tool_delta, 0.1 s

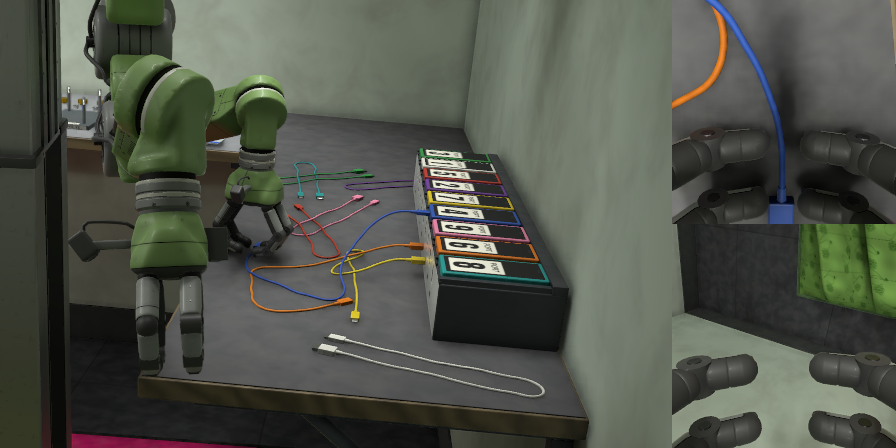R -117 393 715, 12 91 -39, -10 40 91, 26, tips 18 -21 130, 18 21 130, -18 21 130, -18 -21 131. L -102 518 1384, -1 100 -2, -95 0 30, 15, tips 18 16 130, 18 -16 131, -18 -16 131, -18 16 131. Base. Camera 523, 3 31 95, 100 -8 0

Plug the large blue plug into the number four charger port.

R500500500500500500499t500500500i500500500m500500500r500500500 L500500507500500500501t500500501i500500500m500500500r500500500 B500500500
